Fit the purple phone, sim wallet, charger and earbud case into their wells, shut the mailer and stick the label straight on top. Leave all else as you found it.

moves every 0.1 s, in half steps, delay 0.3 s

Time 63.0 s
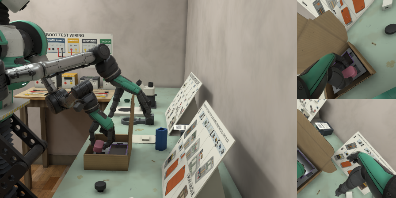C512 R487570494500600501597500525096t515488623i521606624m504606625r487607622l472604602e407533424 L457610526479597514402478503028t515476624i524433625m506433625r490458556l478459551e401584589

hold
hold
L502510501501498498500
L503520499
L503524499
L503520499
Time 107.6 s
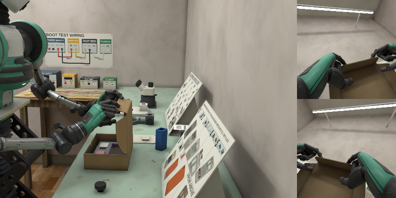C512 R473578520575520563525403501030t515518624i515583624m507544569r490541563l479540555e375570431 L473578556573520435475597501030t515482624i515417623m507456570r490459561l479461556e367579638

R490490487497490507500i501490502e532434466 L491492520503508508500i500508502r500500501
R491492492496490509500i501491501e546422470 L492492518503508508500i500509502
R493496480496494509500i501493500e546416474 L494492519504510511500
R496498474497498507500e532428481 L499496528506516516500
R498500484e517460490 L507496534508520521500
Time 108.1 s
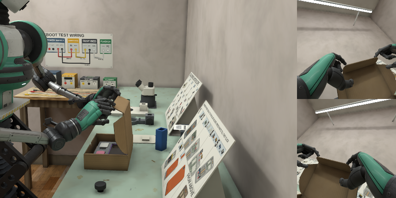C512 R468575515567528569533406507031t515516624i514581625m507544574r490540566l478539559e378555420 L468576562566529431466594507032t515484624i515416624m507456574r490460566l479461560e366569649

L508496527507514514500
Ri500501500 L503500512504504506500
Ri500503500 L500500500
hold
hold
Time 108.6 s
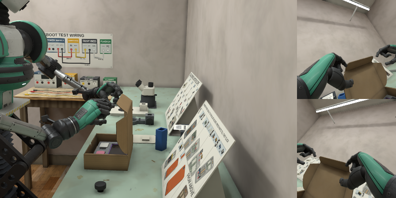C512 R466575511563533570537408509027t515517624i515574625m507544574r490540566l478539559e386541416 L468575568552541425456588517029t515484624i515422625m507456574r490460566l479461560e371554659

hold
R493482466488508508500
R484464432477518514500
R477456416471522516500
R478460425474520515500
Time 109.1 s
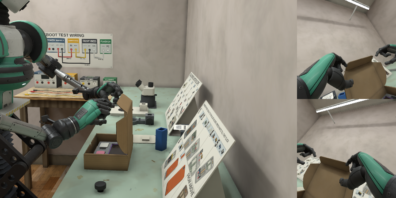C512 R466575511563533570537408510029t515517624i515577625m507544574r490540566l478539559e386541416 L468575568552542426455588518029t515484624i515422625m507456574r490460566l479461560e371554659

R487474455484512511500
hold
R503500499
hold
hold
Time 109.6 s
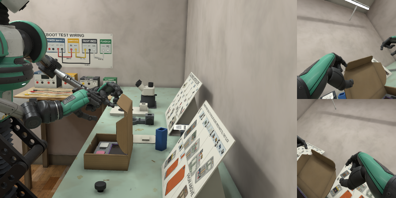C512 R462567494567553551551416520029t515517624i515577625m507544574r490540566l478539559e368521410 L467575568552542425456588518029t515484624i515422625m507456574r490460566l479461560e371554659

R502504496497500503500
R508518491492502508500
R519534480485504515500
R525550472478504525500
R525558467475502533500
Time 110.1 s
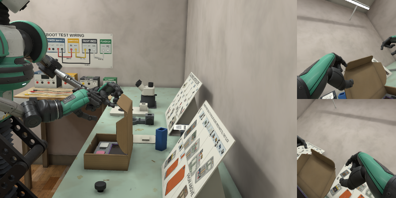C512 R462567493567554551552417521029t515517624i515577625m507544574r490540566l478539559e368521410 L468575568552542426455588518029t515484624i515422625m507456574r490460566l479461560e371554659

R517560466475498537500
R506554470479492539500
R496540479486484538500
R490522489494476534500
R484502497503474528500
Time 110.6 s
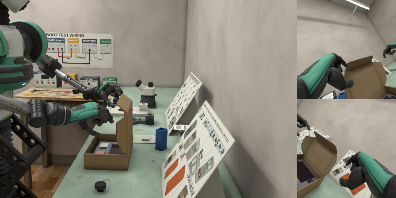C512 R468581486552577538569436534029t515517624i515577625m507544574r490540566l478539559e369521410 L468575568552542426455588518029t515484624i515422625m507456574r490460566l479461560e371554659

R482486505508472521500
R484474511512474512500
R489470510514478508500
R494474508512484503500
R498484506506492501500
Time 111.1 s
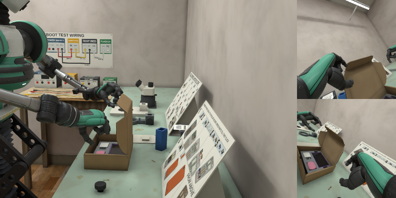C512 R464586484521588542575458551029t515517624i515577625m507544574r490540566l478539559e370522410 L468575568552542426455588518029t515484624i515422625m507456574r490460566l479461560e371554659

hold
hold
hold
R536500513509490508500 L509500515504512511500
R571498526519480517500 L520500530508522521500
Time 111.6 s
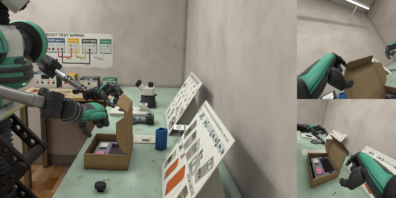C512 R462581486513585551570456556029t515517624i515577625m507544574r490540566l478539559e371522411 L468575568552542426455588518029t515484624i515422625m507456574r490460566l479461560e371554659

R590500534523474518500 L530502541510524526500
R589502536523474518500 L531504539510524526500
R581502544523476518500 L529502534510526526500
R570504545519478517500 L528502527512526527500
R541504531510486511500 L532506516512524527500
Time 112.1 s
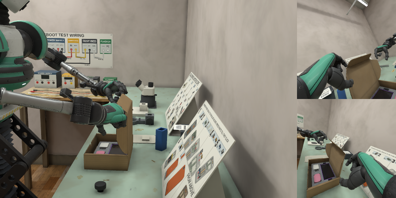C512 R475581491496578562566456560029t515517624i515577625m507544574r490540566l478539559e385532414 L471576574535552422447580529029t515484624i515422625m507456574r490460566l479461560e377544662

R515502511505496504500 L537508505512524527500
L538510492512524527500
L540510487514524528500
L542512483515524526500
L541512485513522525500
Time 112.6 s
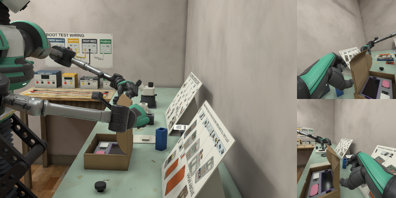C512 R486581499479569569563455564029t515517624i515577625m507544574r490540566l478539559e406542426 L479578579504564424439562549029t515484624i515422625m507456574r490460566l479461560e390540661

L526508490508514517500
hold
hold
hold
hold
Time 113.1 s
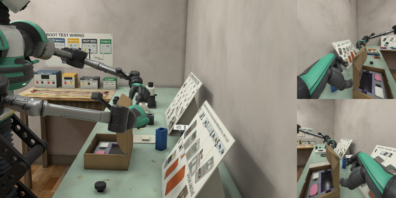C512 R486581499479569569563455563029t515517624i515577625m507544574r490540566l478539559e405542426 L487582576477569432439544565029t515484624i515422625m507456574r490460566l479461560e408540651

hold
hold
R498500521498502499500 L499498482
R493498541 L495498465501502498500
R490498548498502499500 L492498457
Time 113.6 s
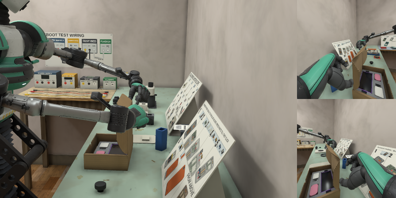C512 R486581499480569569563455563029t515517624i515577625m507544574r490540566l478539559e405542426 L486581576478570432439545565029t515484624i515422625m507456574r490460566l479461560e408540650

R489500541 L491500461
R486500538 L486500461
R484500537 L483500464
R484500537 L482500466
R481502533502500496500 L481502468499500497500
